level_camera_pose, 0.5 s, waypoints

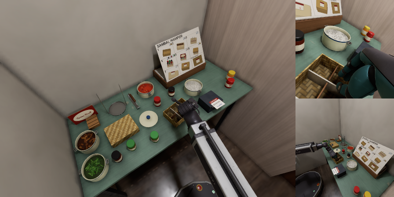R 179 761 519, -15 96 23, 74 -5 67, 10, tips 15 35 122, 24 60 122, 6 60 123, -8 32 78, -18 32 70. Base. Camera 847, -8 77 63, 99 11 0
R545690380485596523574495567010t500500500i500500500m500500500r500500500l500500500 B500500500

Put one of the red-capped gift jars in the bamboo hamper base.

R545690380485596523574495567052t500461501i493541497m499478472
